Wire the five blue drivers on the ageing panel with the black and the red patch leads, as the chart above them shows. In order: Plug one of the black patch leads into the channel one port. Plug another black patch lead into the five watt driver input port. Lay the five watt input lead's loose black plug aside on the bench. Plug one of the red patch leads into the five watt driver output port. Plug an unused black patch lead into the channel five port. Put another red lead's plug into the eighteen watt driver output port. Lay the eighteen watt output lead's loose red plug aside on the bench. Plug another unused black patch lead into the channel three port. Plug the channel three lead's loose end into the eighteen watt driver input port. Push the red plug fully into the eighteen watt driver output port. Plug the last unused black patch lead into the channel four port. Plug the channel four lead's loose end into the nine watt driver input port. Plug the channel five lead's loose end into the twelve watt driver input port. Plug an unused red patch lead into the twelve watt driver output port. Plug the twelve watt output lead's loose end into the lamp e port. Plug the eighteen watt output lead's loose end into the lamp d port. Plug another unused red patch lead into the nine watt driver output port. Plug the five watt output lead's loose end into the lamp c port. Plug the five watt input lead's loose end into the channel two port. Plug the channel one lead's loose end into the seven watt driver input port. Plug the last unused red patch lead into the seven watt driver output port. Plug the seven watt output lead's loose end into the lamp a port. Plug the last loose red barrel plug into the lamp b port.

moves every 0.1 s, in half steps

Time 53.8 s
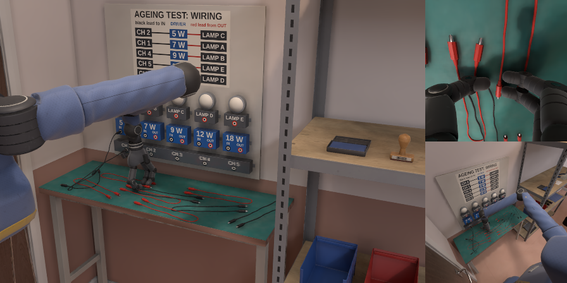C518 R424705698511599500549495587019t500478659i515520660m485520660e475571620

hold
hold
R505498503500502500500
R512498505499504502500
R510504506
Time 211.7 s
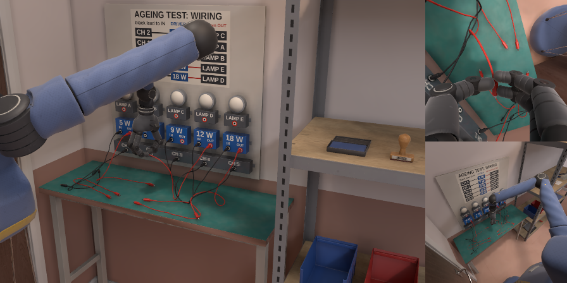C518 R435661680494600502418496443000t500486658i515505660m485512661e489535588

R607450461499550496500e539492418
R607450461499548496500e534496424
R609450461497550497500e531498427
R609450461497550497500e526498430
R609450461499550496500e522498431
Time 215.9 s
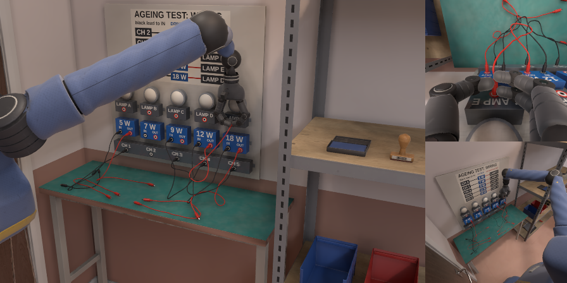C518 R519630681502600504412500547001t500485659i515506659m485512660e495528570

Rt500491499i500513499m500511499
R497494503t500490500i500517501m500512500
R494490502t500494500i500512502m500511502
R493480496t500498500i500506501m500510502
R490472486m500508502
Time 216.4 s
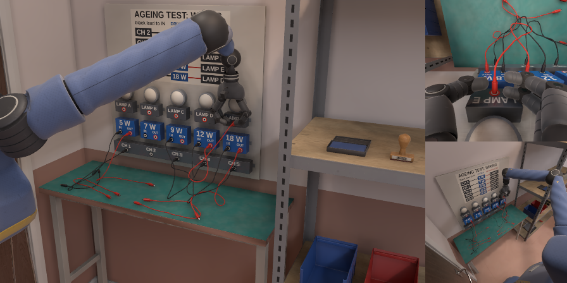C518 R519628680502600504412500547026t500475659i515523660m485525660e495528569

R479472464498498501500t500501500e504486472
R470478438498492501500m500498500e514488446
R459488414498472501500m500496499e522494423
R451502402498448499500m500495499e523500414
R451522410496428499500m500497500e521508427
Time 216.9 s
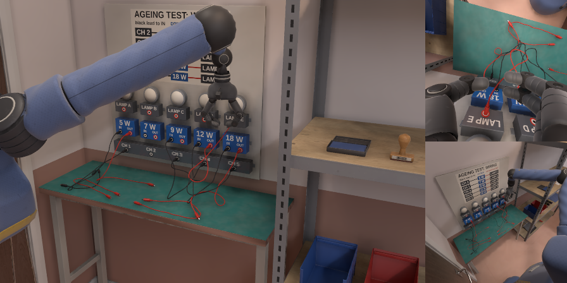C518 R509626660502600504402502519024t500476659i515523660m485523660e499524550

R454540428494416500500e517514449
R460558447494408500500e512516470
R466570460494408500500e511520487
R466574462494408502500e510522493
R467572464496410501500e510522493
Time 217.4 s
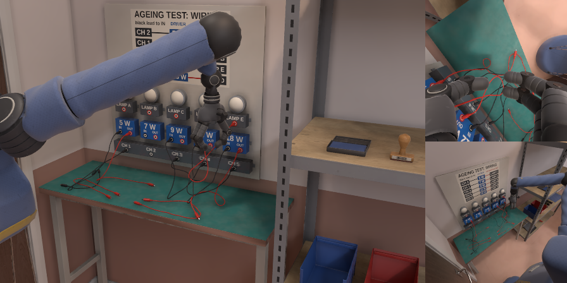C518 R500645647501600500423501437024t500476659i515523660m485523660e502528541

R467572464496410501500e511522495
R469572463497410503500e510522497
R467574464497408503500e508522500
R467572466497410503500e509522502
R468566468497416503500e513534501
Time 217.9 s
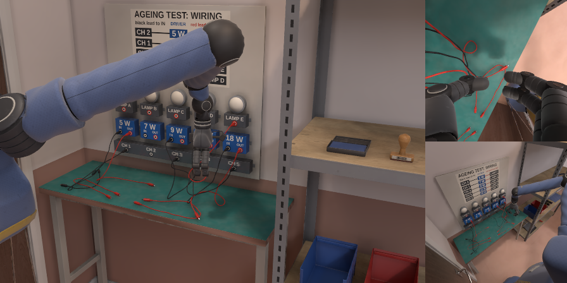C518 R491666637501600496499496400024t500476659i515523660m485523660e504532541

R470564467499418504500e519550493
R472566466499416504500e515544496
R472568466497412505500
R473554472497414505500e515552502
R479538479497416505500e523568485
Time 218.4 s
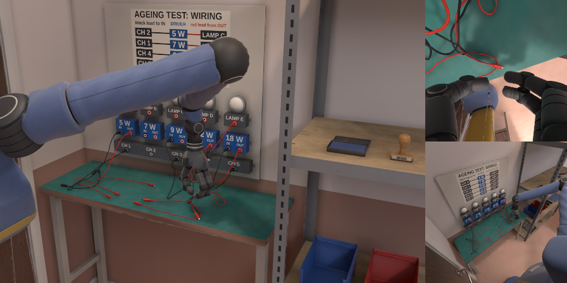C518 R484683629500600493572496431024t500476659i515523660m485523660e508543542

R490522486500418506500e520568482
R495508495498416507500e517564487
R498500499497430505500e510542497
R498498499499454504500
R496496499501472502500
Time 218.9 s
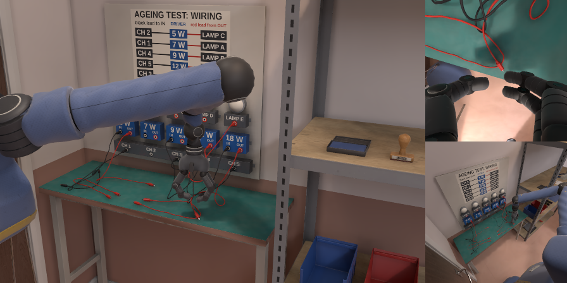C518 R484686627499600492599500486024t500476659i515523660m485523660e511555539

hold
hold
hold
R499506502500490500500i500499500
R502520506502478501500
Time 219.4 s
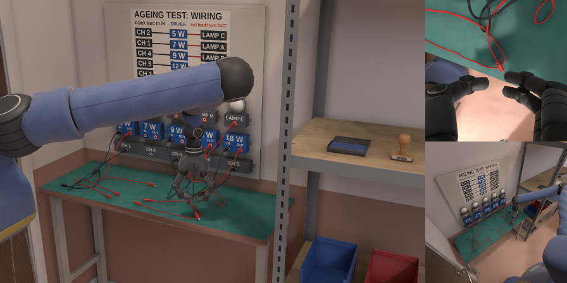C518 R484687628499600492600500494024t500476659i515522660m485523660e511555539

R503540512504460501500
R506552513506450500500
R505544509506460500500
R501528504504476501500
R491524507504484501500e493480521
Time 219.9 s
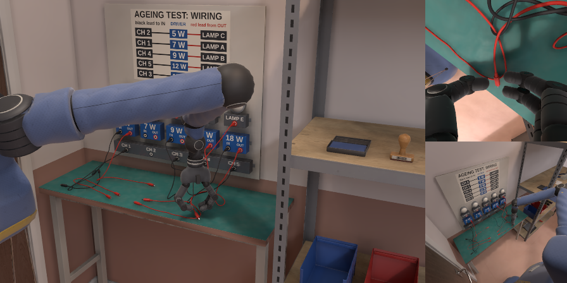C518 R485699631500600496596501527023t500476659i515522660m485523660e512560542

R491522507504488499500e476430555
R499516502501492498500e475434553
R501516498e490478524
R501518496e500506506
R499512496m500499500
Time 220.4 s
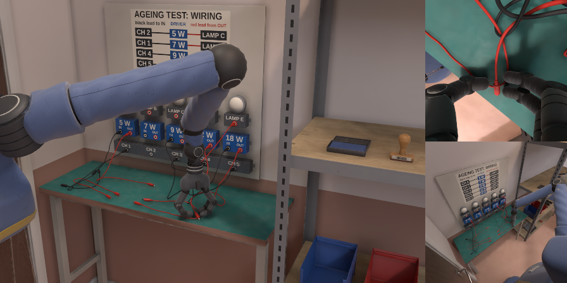C518 R485705631501600497595500532023t500476659i515522659m485522660e508549552

R498504499t500505500i500496500m500495500
Ri500496501
Rm500495500
Rt500503500i500501501m500495500
Rt500503500m500495500
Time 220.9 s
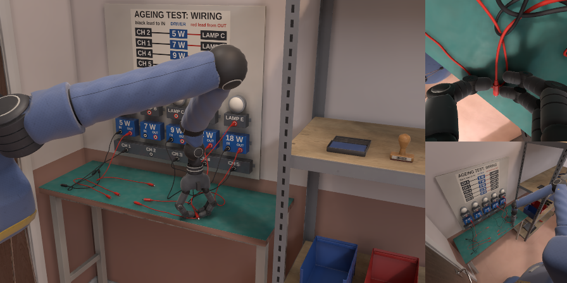C518 R485705631501600497595500532014t500482659i515521659m485516660e508549552

Rt500503500m500495500
Rt500504500m500495500
Rm500499500
Rt500499500m500499499
R495502497500500500500t500503497i500497499m500494497
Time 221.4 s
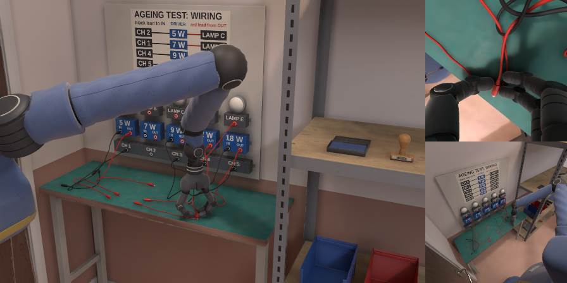C518 R485705631501600497595500532011t500485659i515521659m485515660e508549552

Rt500507495i500493498m500491496
Rt500511494i500490497m500488495
R494494500i500491497
R494482500i500492497
R496466499m500490495
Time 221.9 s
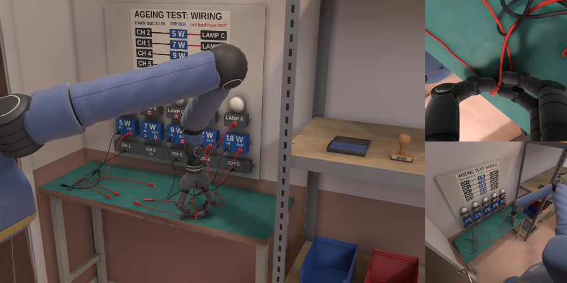C518 R485704631501600497595500532004t500488657i515516658m485513660e508549551

R498450499t500509495i500494498m500489495
R499450498
R499462498i500494498
R498478499e498490499
R498490501
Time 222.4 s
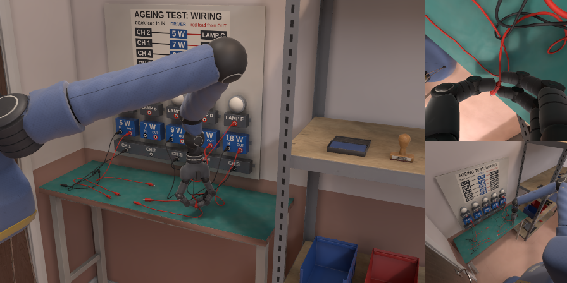C518 R485694631501600497595500532003t500488657i515515658m485513660e507544547

hold
hold
hold
hold
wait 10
R517504495498508501500e511526487
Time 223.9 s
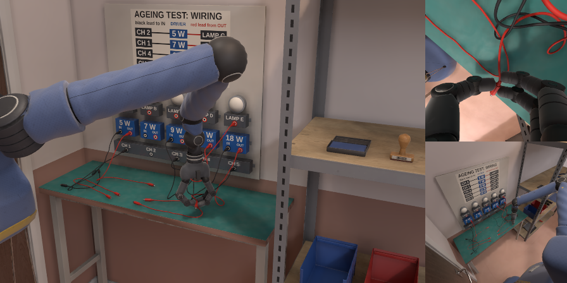C518 R485694631501600497595500532003t500488657i515515658m485513660e507543548

R539512491498520501500e519552472
R566524485496536501500e524576462
R584532482494548500500e524590466
R570536484494540500500e518580476
R543534490495526497500e511560488
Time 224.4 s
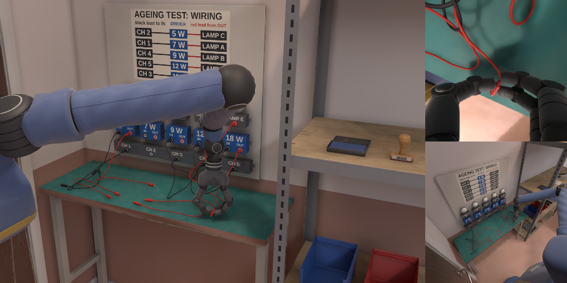C518 R501701628499600493600502503003t500488657i515515658m485513660e512562539

R518522497499512496500
R502512499i500494498
Rt500505497i500497499m500494496
Rt500495500i500503501m500503499
R498498501500500500500t500489501i500507502m500509500
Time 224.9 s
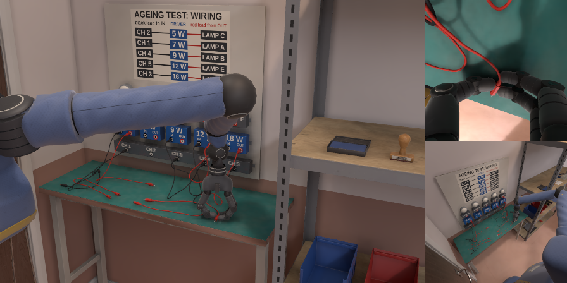C518 R505706627499600492600501495005t500486657i515515658m485513660e513566539

Rt500489501i500508502m500510500
Rt500491501i500508502
Rt500495501i500507502
Ri500506502m500501500
R499498498i500505503
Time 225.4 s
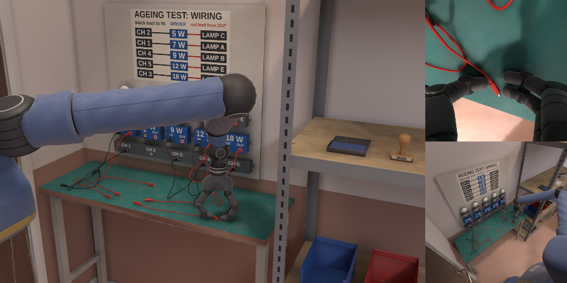C518 R505706627499600492600501495025t500475658i515522659m485523660e513566539

R498494499i500505503
R498490499
Rt500502500
Ri500500501
Ri500497499
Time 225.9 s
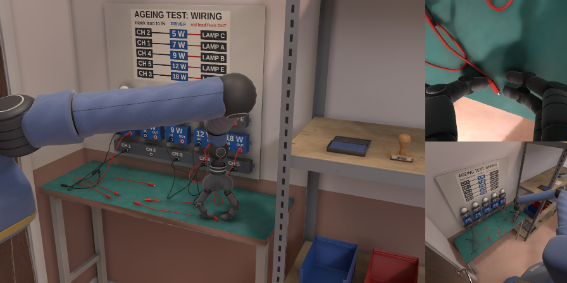C518 R505705627499600492600501495027t500475659i515526661m485523660e513566539

hold
R498496499i500497499
Rt500497500i500502499m500503500
R494490500499492498500
R492484500499482498500
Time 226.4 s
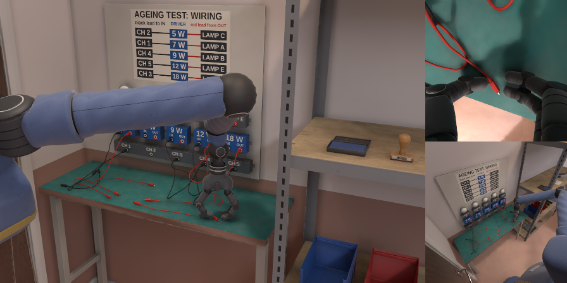C518 R505704627499600492600500498029t500474659i515525660m485525660e513565539

R489486499499478498500
R489496499500478500500e497488511
R494508500500486500500e497492518
R496514501e498500515
R496516499500498500500
